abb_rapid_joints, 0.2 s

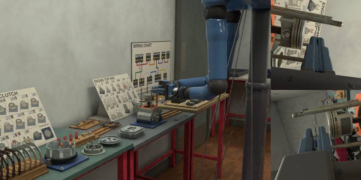R joints 0 1 80 93 -71 -11, 501 -3 993, 33 95 0, 1 0 -100, 12. L joints -47 -14 94 -99 -50 14, 475 36 993, 100 3 0, 0 0 100, 1. Torso joints 783. Base. Camera -329 1968 1349, 43 -89 -17, -90 -44 0
T_ROB_R: MoveAbsJ [-0.3,0.7,79.5,93.3,-71.0,-10.7], vmax, fine, tool0;
T_ROB_R: g_MoveTo 11.7;
T_ROB_L: MoveAbsJ [-47.4,-14.1,93.8,-98.8,-50.1,13.5], vmax, fine, tool0;
T_ROB_L: g_MoveTo 0.7;
Set_torso [782.7];
Set_base [0.0,0.0,0.0];

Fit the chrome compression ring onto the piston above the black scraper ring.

T_ROB_R: MoveAbsJ [-0.7,1.4,78.7,93.4,-71.1,-10.8], vmax, fine, tool0;
T_ROB_R: g_MoveTo 0.0;
T_ROB_L: g_MoveTo 0.0;
Set_base [0.0,-0.1,0.0];
